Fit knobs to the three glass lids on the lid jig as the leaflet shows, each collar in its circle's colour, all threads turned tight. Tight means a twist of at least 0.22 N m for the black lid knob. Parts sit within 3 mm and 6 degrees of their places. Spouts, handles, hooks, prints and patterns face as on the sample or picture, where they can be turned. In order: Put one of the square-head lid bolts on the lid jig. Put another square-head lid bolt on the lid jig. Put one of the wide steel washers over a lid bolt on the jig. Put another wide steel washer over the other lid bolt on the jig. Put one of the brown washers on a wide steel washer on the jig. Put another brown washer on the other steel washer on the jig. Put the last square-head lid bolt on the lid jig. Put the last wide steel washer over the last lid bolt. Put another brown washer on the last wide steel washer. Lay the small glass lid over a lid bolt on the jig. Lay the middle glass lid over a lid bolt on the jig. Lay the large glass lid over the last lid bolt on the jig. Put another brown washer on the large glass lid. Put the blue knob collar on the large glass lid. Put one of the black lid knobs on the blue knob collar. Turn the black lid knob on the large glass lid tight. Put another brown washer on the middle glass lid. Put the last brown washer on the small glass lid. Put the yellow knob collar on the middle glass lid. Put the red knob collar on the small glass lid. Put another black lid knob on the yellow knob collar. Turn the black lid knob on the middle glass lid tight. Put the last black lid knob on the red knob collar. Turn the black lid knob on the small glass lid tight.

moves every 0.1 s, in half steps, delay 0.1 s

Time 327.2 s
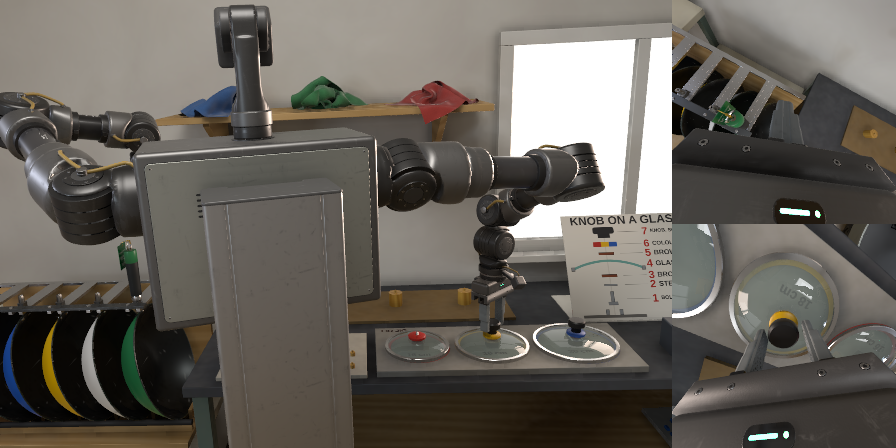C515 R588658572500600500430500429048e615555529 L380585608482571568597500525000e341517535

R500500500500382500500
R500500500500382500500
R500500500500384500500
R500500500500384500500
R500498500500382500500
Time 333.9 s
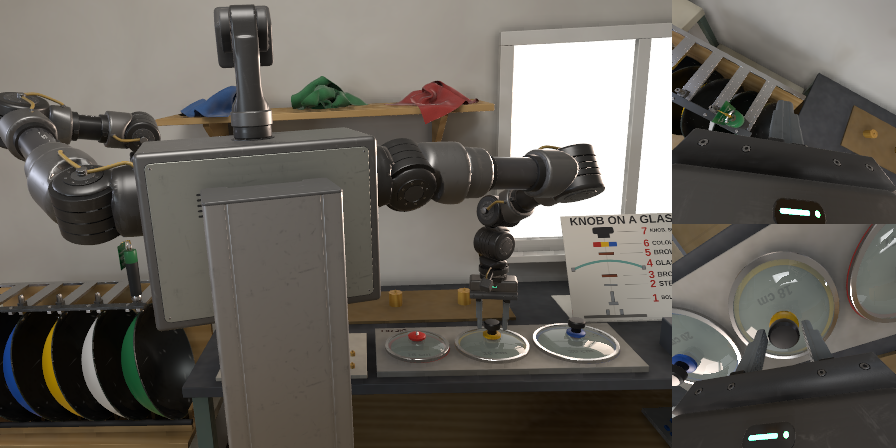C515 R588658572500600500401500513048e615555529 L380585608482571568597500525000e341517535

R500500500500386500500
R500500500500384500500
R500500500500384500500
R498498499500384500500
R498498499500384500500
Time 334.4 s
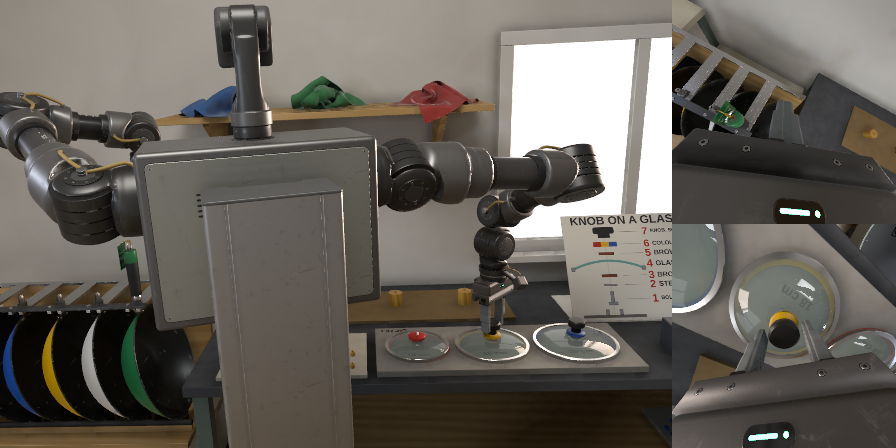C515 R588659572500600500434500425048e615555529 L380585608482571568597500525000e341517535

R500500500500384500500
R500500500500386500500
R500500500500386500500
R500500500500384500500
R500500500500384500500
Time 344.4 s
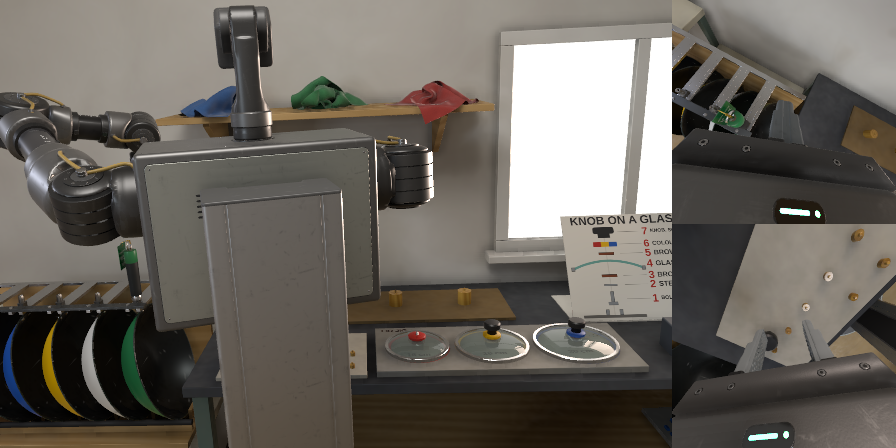C515 R447655580501600499569499428050e500557588 L380585608482571568597500525000e341517535

R447530503500482500500
R464524502502488501500
R483514501
hold
R502500501500500500500
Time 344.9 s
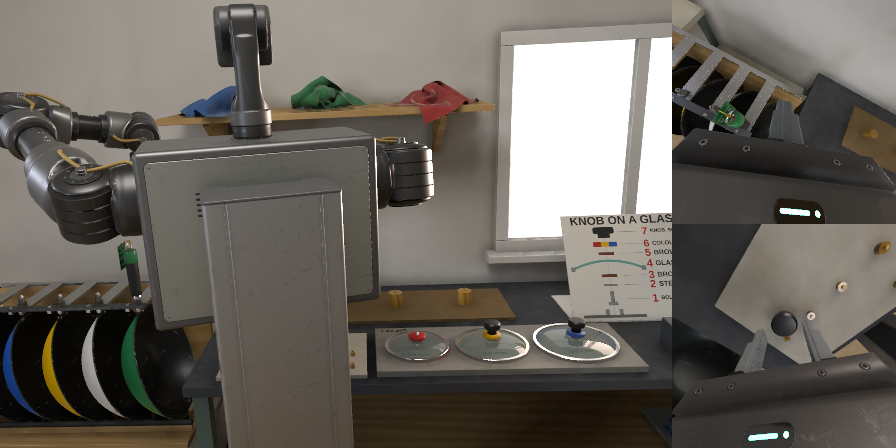C515 R435661581501600500579499439050e487562582 L380585608482571568597500525000e341517535

hold
hold
R500510500
R501528498
R502538497
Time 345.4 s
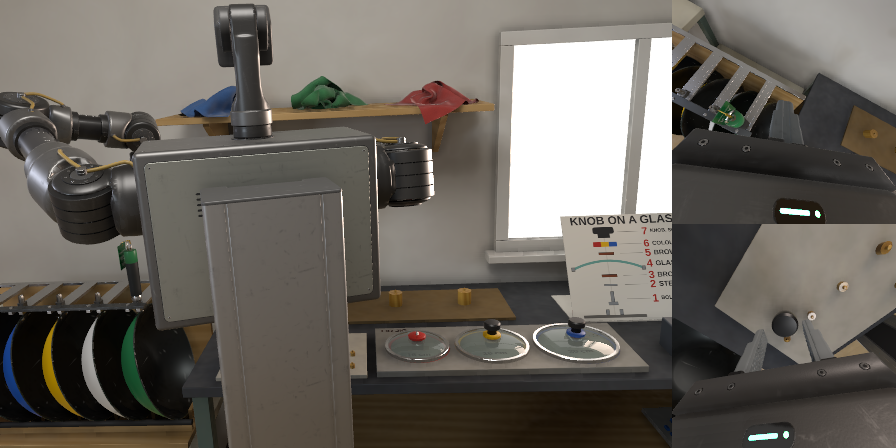C515 R435662581501600500579499439050e487562582 L380585608482571568597500525000e341517535

R502532497
R500518500
R500508500
hold
hold
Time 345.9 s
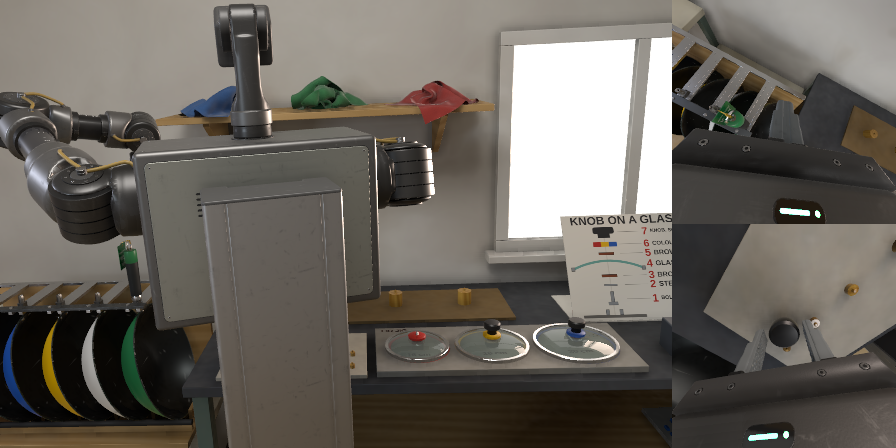C515 R435668580501600500579499439050e486567581 L380585608482571568597500525000e341517535

R500500500499500502460
R500500500499500502460
R501500498500500500460
hold
R500498500500500500461
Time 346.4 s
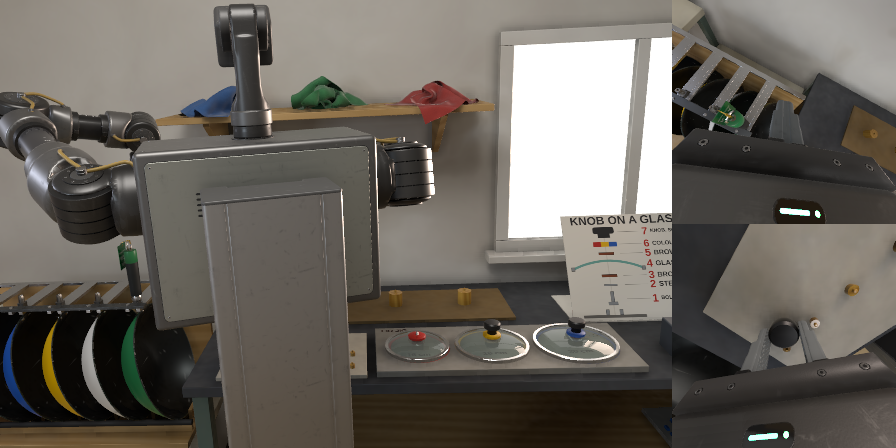C515 R435668580500600500579500439039e487567581 L380585608482571568597500525000e341517535

hold
hold
hold
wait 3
R500486500
R500470500
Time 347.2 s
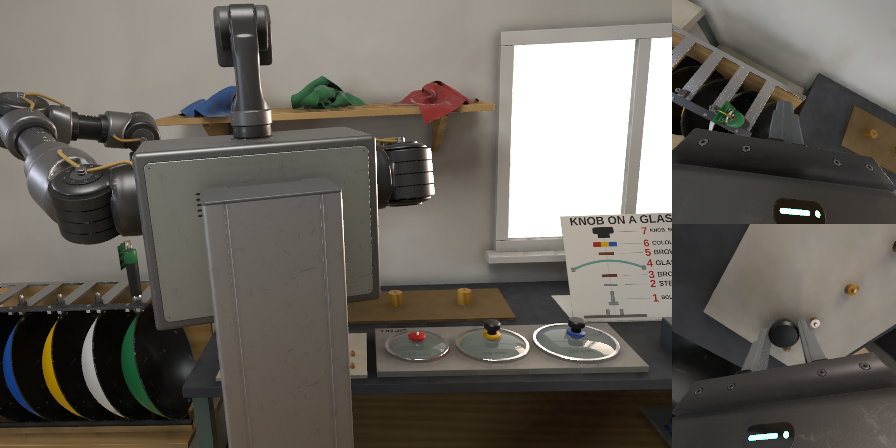C515 R435668580500600500579500439038e487567581 L380585608482571568597500525000e341517535

R500452500
R504440498500498500500
R513430498500494500500
R529428499500490500500
R548440498500484500500
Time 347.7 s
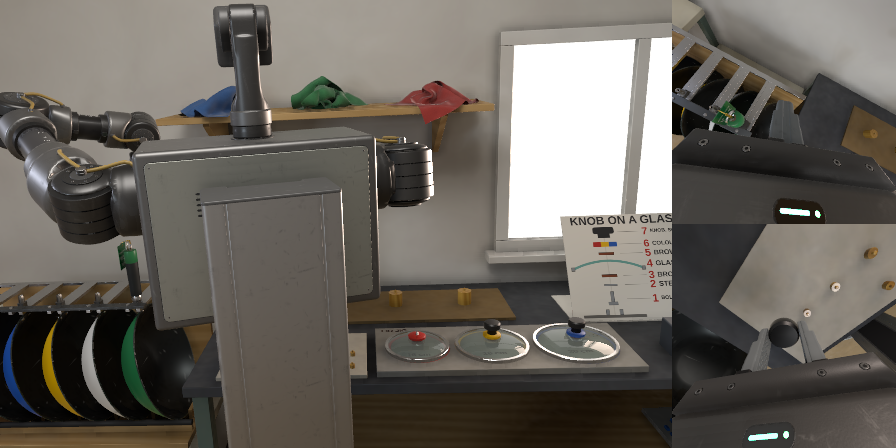C515 R436655580500600500580500441038e490559584 L380585608483571568597500525000e341517535

R565454497498476499500e557454525
R585476495498468499500e569466525
R598488496498464499500
R606498494500462500500
R608498495500460500500
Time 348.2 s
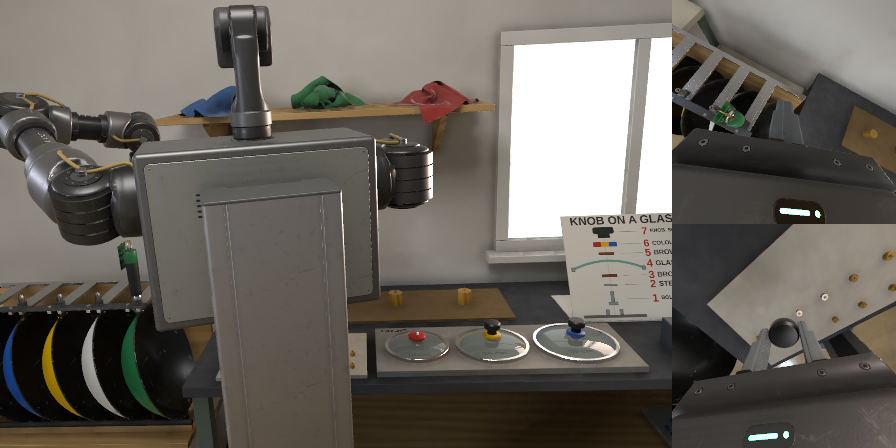C515 R455646579500600500592500462038e506550590 L380585608483571568597500524000e341517535

R611500494500458500500
R609500493498458499500
R609500493498460499500e598486500
R611500494500460500500e598484496
R611500494500460500500
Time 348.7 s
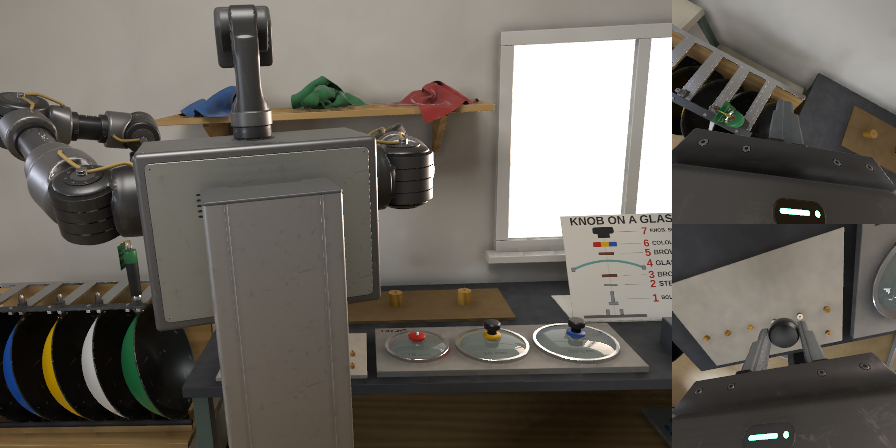C515 R482646578500600500600500496038e530547592 L380585608483571568597500524000e341517535

R611500494500458500500
R609498493500458500500
R608500495500460500500
R608502495501460498500
R609508493499460497500
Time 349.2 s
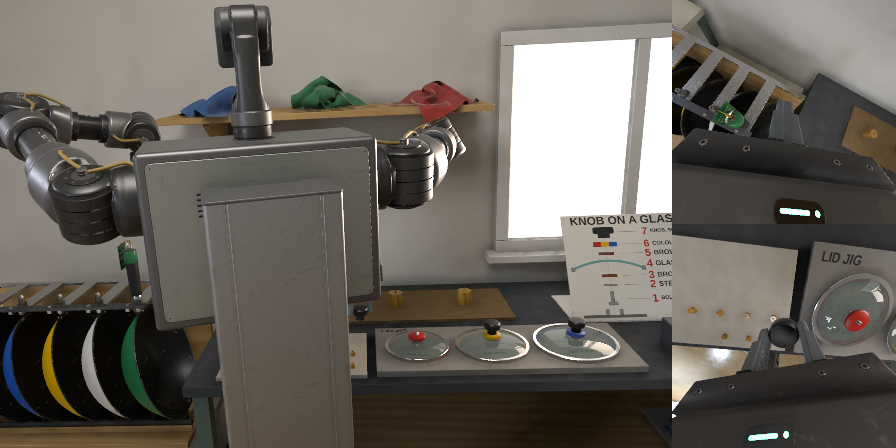C515 R510646576499600500595501531038e558545587 L380585608483571568597500524000e341517535

R606514494500460500500e615522440 Le498500499
R606522494500460500500
R595526494500464500500
R578526495500470500500
R558522497501478498500
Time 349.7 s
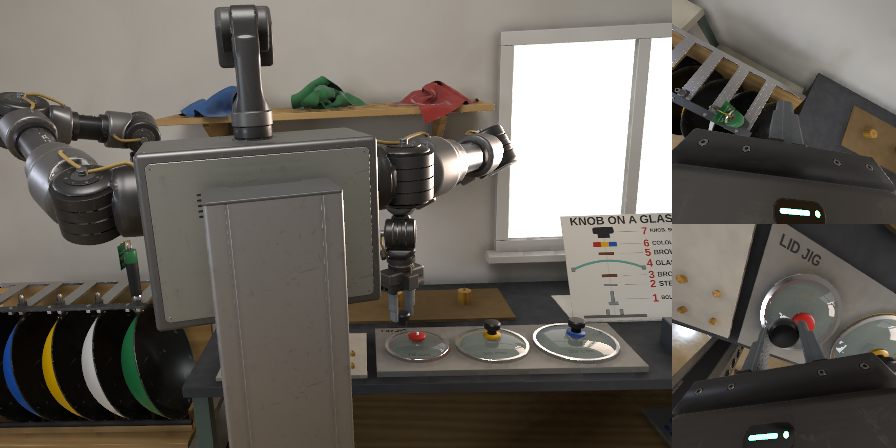C515 R535651574500600500580500560038e585549572 L381585608482571568597500524000e341517535

R540518499501484498500e539520465
R522510499
hold
hold
hold
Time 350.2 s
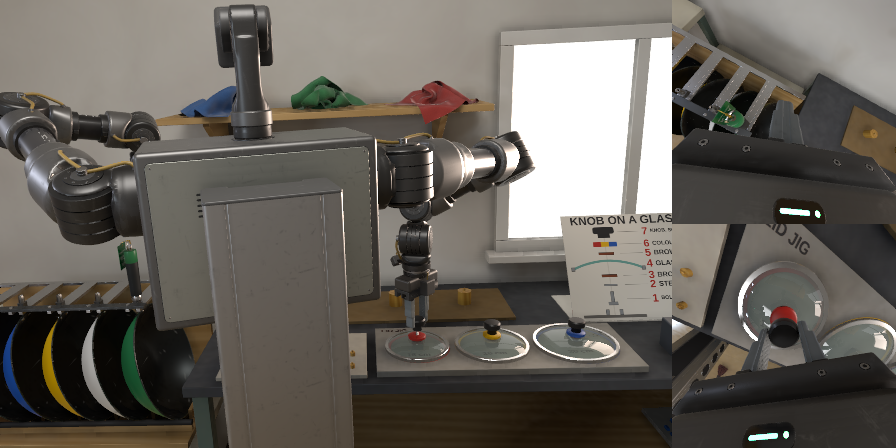C515 R542654574500600500574500567038e593552565 L380585608482571568597500525000e341517535

hold
R498502499
R500506500
R500510500
R499512502
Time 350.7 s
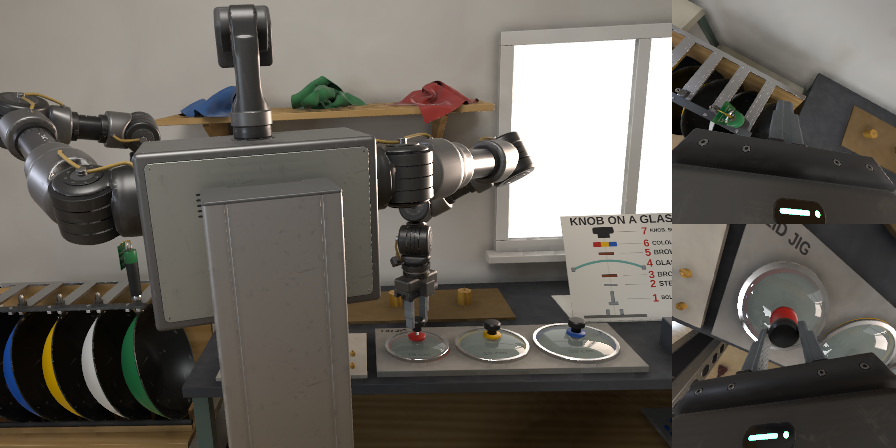C515 R542655574501600500574500567038e592553565 L380585608482571568597500525000e341517535

R498512499
R498510499
R500508500
R500500500
hold
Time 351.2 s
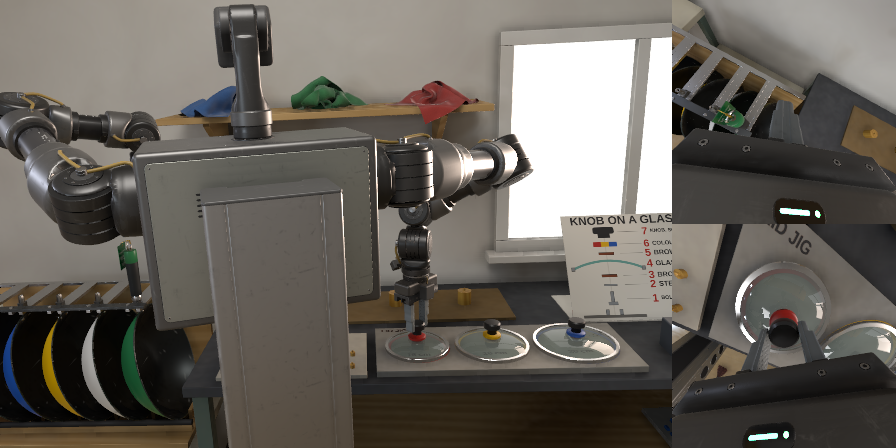C515 R542657574501600500574499567038e592554565 L380585608482571568597500524000e341517535

hold
hold
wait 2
R500500500500504500500
R500500500500522500500
R500502500500548500500
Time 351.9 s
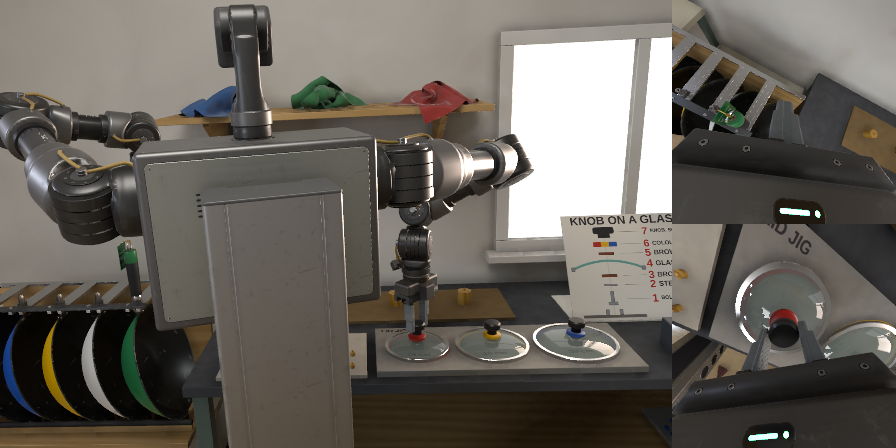C515 R542657574501600500575500566038e592554565 L380585608482571568597500525000e341517535

R500502500500580500500
R500502500502604501500
R500502500502618501500e501500498
R500502500500622500500
R500502500500622500500
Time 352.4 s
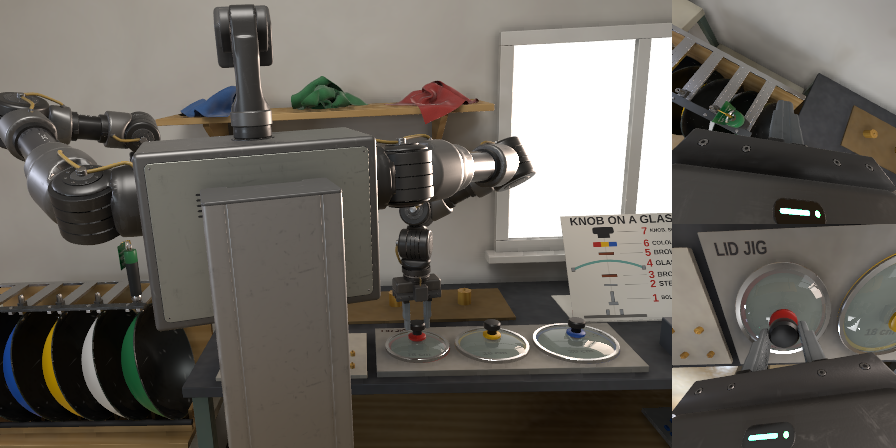C515 R542657574500600500600500504038e593555564 L380585608482571568597500525000e341517535

R500502500500620500500
R500502500500620500500
R500502500500620500500
R500502500500622500500e498504499
R498502499500622500500
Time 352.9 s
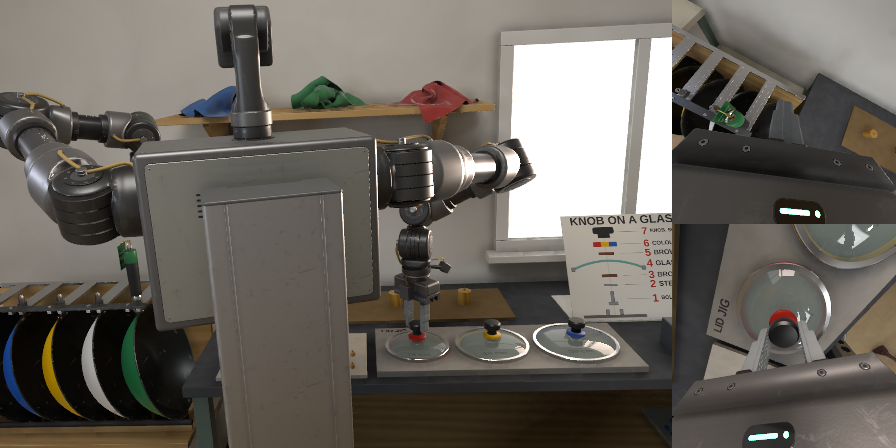C515 R542657574500600500545500411038e593556564 L380585608482571568597500525000e341517535

R498502499500622500500
R498502499500620500500e500502500
R498502499500622500500
R498502499500620500500
R498502499500622500500
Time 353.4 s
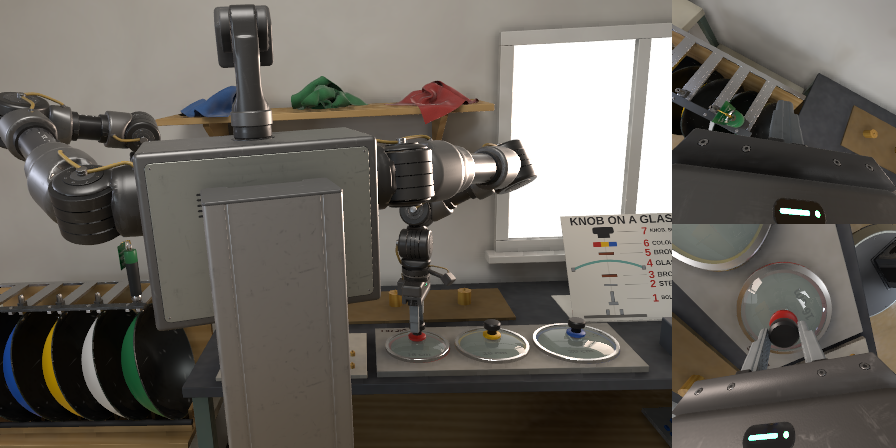C515 R542657574500600500455500410038e593557564 L380585608482571568597500525000e341517535

R498502499500620500500e501506498
R498502499500620500500
R498502499500614500500
R498502499500576500500
R498502499499532502500e503496499
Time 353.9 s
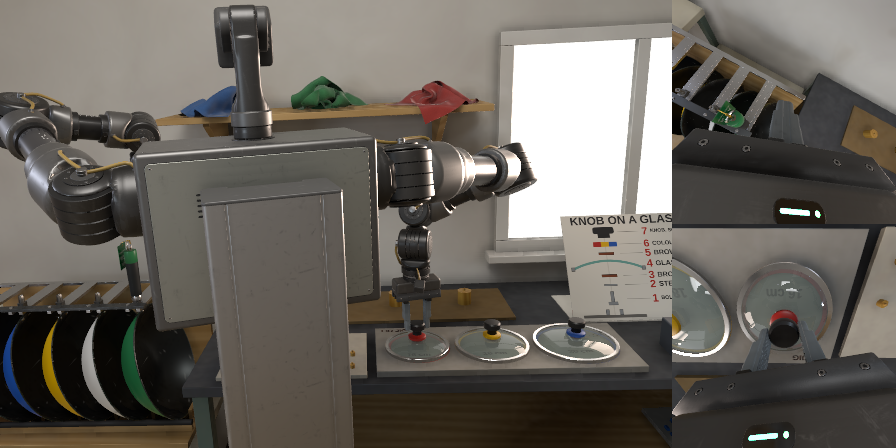C515 R542657574501600500400501491038e593558563 L380585608482571568597500525000e341517535

hold
hold
R498502499500500500500
hold
hold
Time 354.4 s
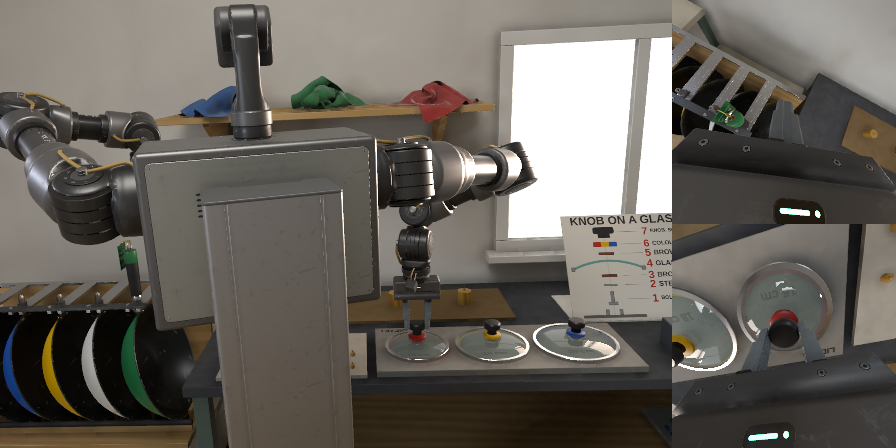C515 R542657574500600500400500505038e593558563 L380585608482571568597500525000e341517535

hold
R500500500500500500500
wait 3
R498502499500494500510
R498502499500480500500
R498502499499444502500
R500502500499408502500
